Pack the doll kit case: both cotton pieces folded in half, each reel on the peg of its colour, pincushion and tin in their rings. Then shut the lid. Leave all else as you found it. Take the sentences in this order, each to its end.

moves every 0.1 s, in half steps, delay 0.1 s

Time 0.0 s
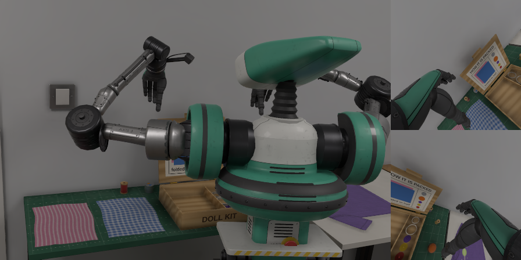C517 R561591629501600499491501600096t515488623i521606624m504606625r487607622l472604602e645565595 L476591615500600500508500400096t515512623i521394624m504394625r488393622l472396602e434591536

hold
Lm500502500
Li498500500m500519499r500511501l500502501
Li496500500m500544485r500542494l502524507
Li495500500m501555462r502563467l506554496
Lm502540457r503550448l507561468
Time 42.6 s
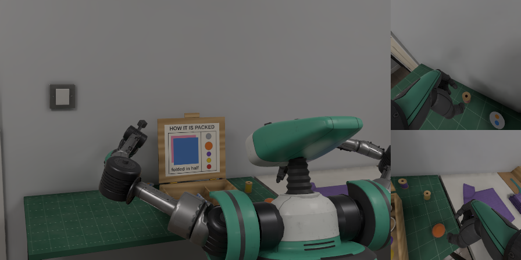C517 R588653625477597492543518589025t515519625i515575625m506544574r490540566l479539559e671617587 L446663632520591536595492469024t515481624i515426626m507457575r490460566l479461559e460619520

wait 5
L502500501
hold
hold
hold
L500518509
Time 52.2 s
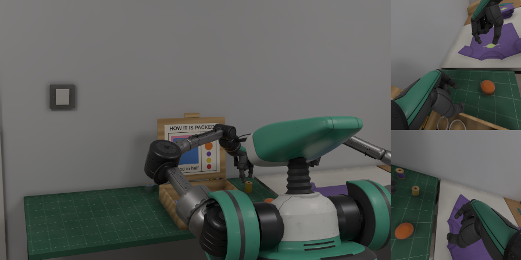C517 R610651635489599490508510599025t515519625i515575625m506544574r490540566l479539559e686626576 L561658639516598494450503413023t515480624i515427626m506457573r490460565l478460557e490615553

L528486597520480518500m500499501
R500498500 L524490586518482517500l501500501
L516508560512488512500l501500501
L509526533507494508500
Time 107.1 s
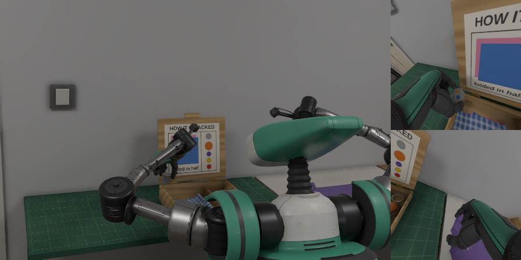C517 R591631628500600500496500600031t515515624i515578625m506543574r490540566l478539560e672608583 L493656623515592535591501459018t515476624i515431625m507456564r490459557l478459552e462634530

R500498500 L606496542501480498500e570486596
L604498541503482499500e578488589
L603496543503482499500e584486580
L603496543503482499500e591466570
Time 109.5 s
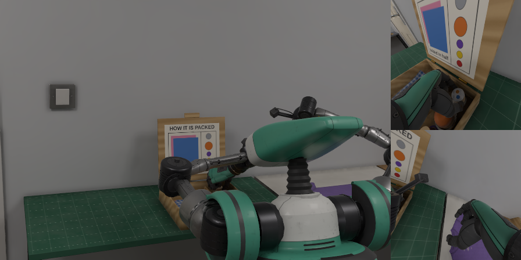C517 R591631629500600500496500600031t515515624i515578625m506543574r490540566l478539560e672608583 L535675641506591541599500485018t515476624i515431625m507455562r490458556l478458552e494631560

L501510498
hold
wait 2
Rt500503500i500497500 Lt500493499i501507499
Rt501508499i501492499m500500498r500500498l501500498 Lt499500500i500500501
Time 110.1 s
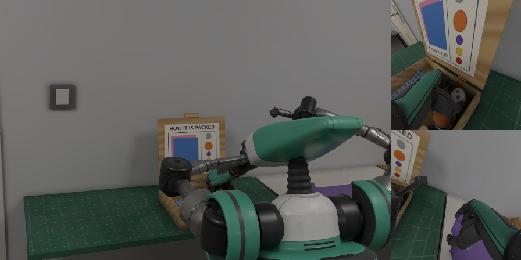C517 R591631629500600500496500600031t515515624i515578625m506543574r490540566l478539560e672608583 L535676641506591541599500485019t515476624i515431625m507455562r490458556l478458552e495631560

Rt501501500i500499500m500500501r499500500l501500500 Lt500501500i500499500
Rt500498500m500500501r500500501 Lt500502500i500499500
Rm500500501r500500501l500500501 Lt500502500i500498499
hold
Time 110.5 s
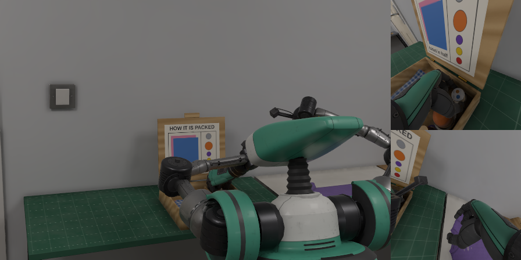C517 R591631629500600500496500600028t515517624i515576625m506543575r490540566l479539559e672608583 L535676641506591541599500485022t515479624i515429626m507455562r490458556l478458552e495631560

hold
Li500499500m500501505r500501502l500501503
R488494503503500499500 L500490500i500499500m500501506r500501506
R467488509508498497500 L500472500t500501500m500500506r500500505
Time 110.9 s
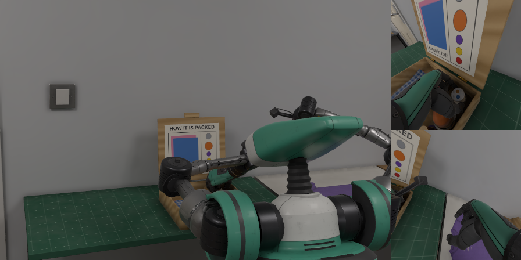C517 R590631629500600501496499600029t515516624i515577625m506543574r490540566l479539560e671608583 L535676641506591541599500485023t515479624i515427625m507456566r490459559l478459554e495631560

R441478515512496497500 L495448496m500500506r500500503l501502503
R418472520519492498500 L489426491499504502500m500500505r500500502l501502503
R405468525523492497500 L470424475495512502500m499501504r500500502l501501503
R402466526523492497500 L441442455492524503500r500500502e426468451
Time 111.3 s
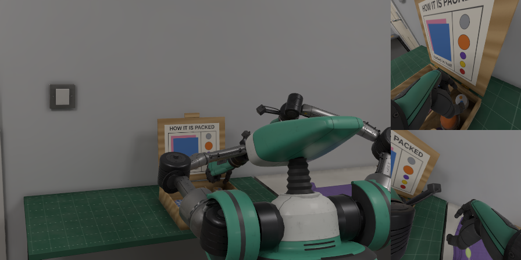C517 R578626633502599511492489599029t515516624i515577625m506543574r490540566l479539560e663603586 L534664639506591540599501483024t515480624i515427625m507456572r490459563l479461557e494627559

R402466527523490497500e418468511 L422460440489532504500r500500502l500500502e405478430
R402466527523490497500e419470504 L416466435489536506500m500500501r500500502e406490417
R402462526522492499500 L417464436489536506500e413492412
R404464526522494499500 L419466436489536506500r500501501e424494408
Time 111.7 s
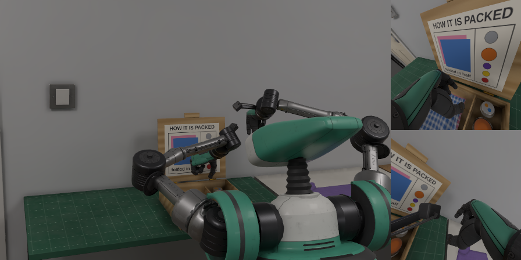C517 R554618640502596528485472595029t515516624i515577625m506543574r490540566l479539560e640595589 L515655625512595530591502458024t515480624i515426625m506457574r490459565l478461559e472622541

R405464529522494499500 L419466436489536506500
R405462529522492499500 L418466438488536508500
R405462529522492501500 L418464438490536508500
R405462529522494501500 L418464438490536508500
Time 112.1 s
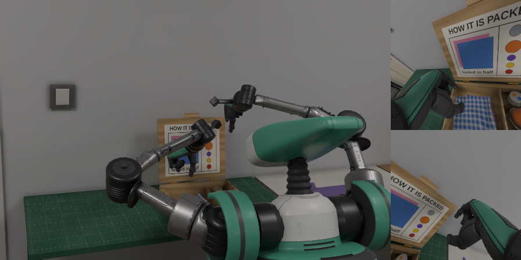C517 R534610647502591542480459589029t515516624i515577625m506543574r490540566l479539560e621593588 L498647612513597519576502435024t515480624i515426625m506457574r490460566l478461559e459623520

R405462529521494498500 L418466438490536508500
R405462529521494498500 L418466438492536507500e476510410
R410464529522494501500e398532477 L418464438492536507500e484508416
R415468527520494500500e396546472 L418464438491536509500
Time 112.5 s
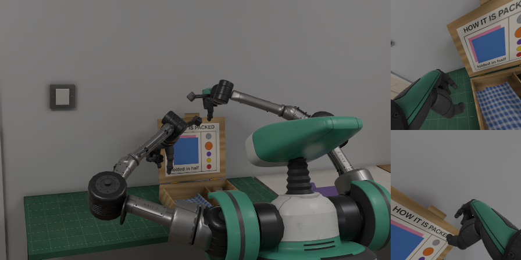C517 R513602653500584555475447581029t515516624i515577625m506543574r490540566l479539560e599597583 L480640598512599510557502418024t515480624i515426625m506457574r490460566l478461559e454626501

R435488521515496500500e419542474 L420466439491536509500
R465516508511498501500 L419466441493536510500
R489526499 L430470446494532508500
L449474459496524509500
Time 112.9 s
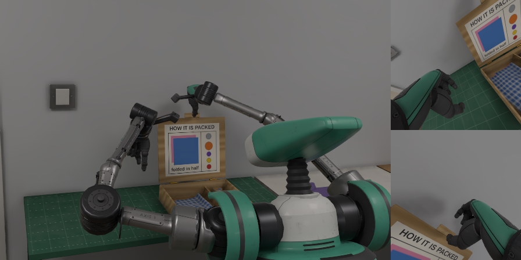C517 R504603656499579561474441577029t515516624i515577625m506543574r490540566l479539560e590603581 L463633586507600503535500406024t515480624i515426625m506457574r490460566l478461559e453628489

L468484474497516505500
R500500500 L485492489
hold
hold
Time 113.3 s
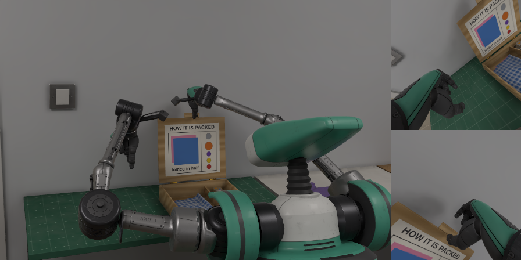C517 R504604656499579561474441576029t515516624i515577625m506543574r490540566l479539560e590603581 L459631583505600501528500404024t515480624i515426625m506457574r490460566l478461559e453629487

hold
hold
hold
R502520492500498500500
R501540487
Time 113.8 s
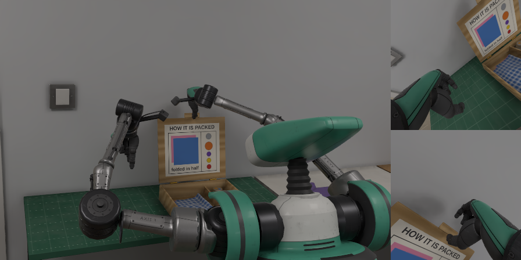C517 R504604656499579561474441576029t515516624i515577625m506543574r490540566l479539560e591603582 L459631583505600501528500404024t515480624i515426625m506457574r490460566l478461559e453629488

R504550486
R506542483e523512522
R512520464
R522498448498498499500
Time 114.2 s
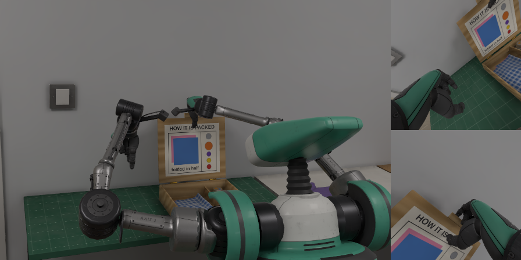C517 R505613653498579561473441576029t515516624i515577625m506543574r490540566l479539560e595604585 L459631583505600501528500404024t515480624i515426625m506457574r490460566l478461559e453629488

R527486436 L501498498
R528486429496496500500
R531488422
R536494413496496498500
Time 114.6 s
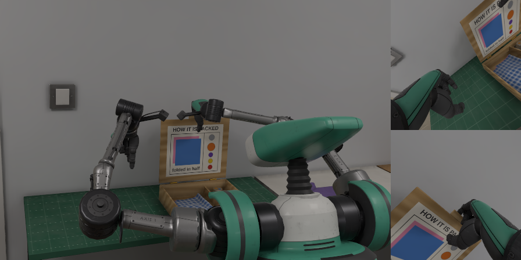C517 R511611638497580560472442576030t515516624i515577626m506543574r490540566l479539560e606599588 L459631583505600501528500404024t515480624i515426625m506457574r490460566l478461559e453629488

R538500403495496497500
R540508399494496499500
R539528401494496499500
R537550409495496497500
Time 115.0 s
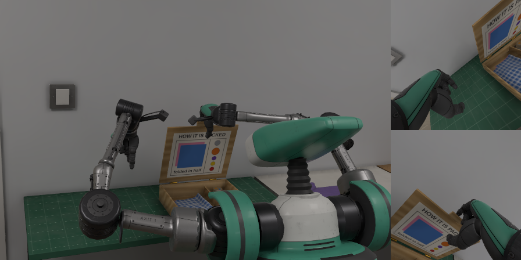C517 R518612621495581558469443577029t515516624i515577626m506543574r490540566l479539560e612595588 L459631583505600501528500404024t515480624i515426625m506457574r490460566l478461559e453629488

R532568420495496497500
R529580427495496497500t500501500
R525590437495496497500
R521594444
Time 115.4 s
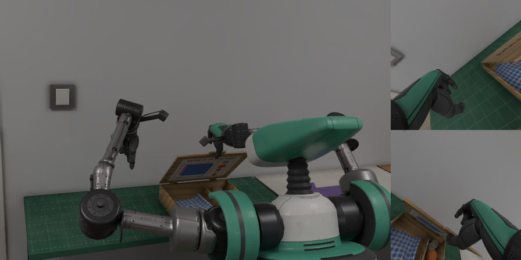C517 R526627601494583556466446577030t515515624i515577626m506543574r490540566l479539560e616597590 L459631583505600501528500404024t515480624i515426625m506457574r490460566l478461559e453629488

R518594451496498498500t500502500
R515590458495496497500
R511578467e482508501
R509566476496498498500e483488488
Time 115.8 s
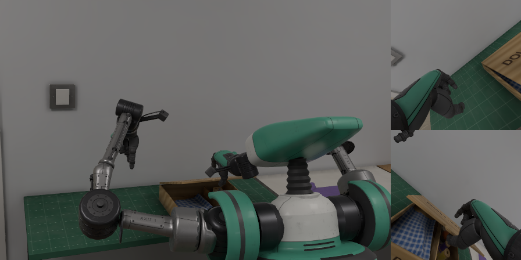C517 R530647591493584553464448577029t515516624i515577626m506543574r490540566l479539560e612601591 L459631583505600501528500404024t515480624i515426625m506457574r490460566l478461559e453629488

R507552481e486490492
R506540487498498499500
R504536491
R503536495
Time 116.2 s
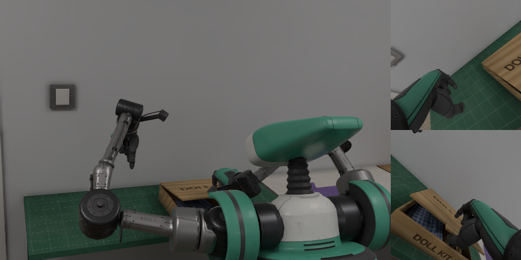C517 R531657588493585552462449577029t515516624i515577626m506543574r490540566l479539560e609601590 L459631583505600501528500404024t515480624i515426625m506457574r490460566l478461559e453628487

R502536496498498499500
R501534498
R501532498
R502528496
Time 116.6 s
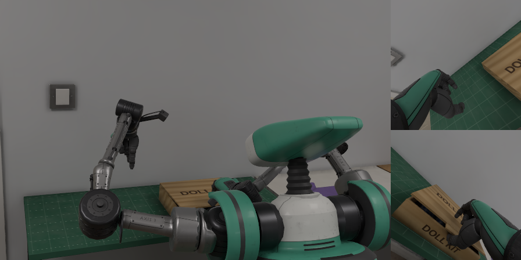C517 R531665587492585552461450577029t515516624i515577626m506543574r490540566l479539560e607604591 L459631583505600501528500404024t515480624i515426625m506457574r490460566l478461559e453628487

R502516496
hold
Rt500499500
R500500500498500499500
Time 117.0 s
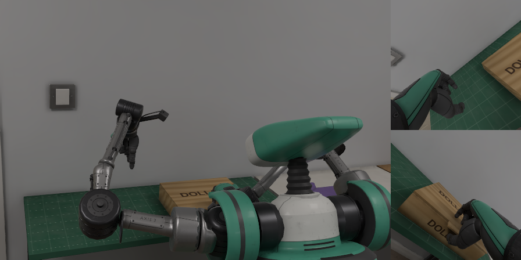C517 R532668587492585552462450577029t515517624i515578626m506543574r490540566l479539560e606605591 L459631583505600501528500404024t515480624i515426625m506457574r490460566l478461559e453628487

hold
B499500500
B491500500
B476500500
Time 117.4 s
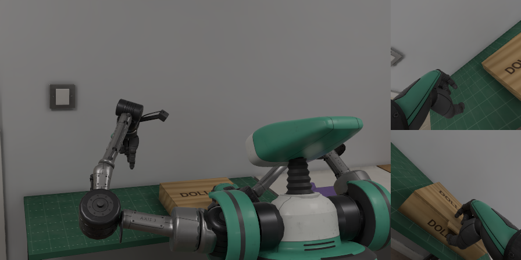C517 R532668587493586551461450578030t515516624i515579626m506543574r490540566l479539560e606605591 L459631583505600501528500404024t515480624i515426625m506457574r490460566l478461559e453628487

B460500500
Ri500493499 B450500500
B449500500
Ri500496500 B457500499
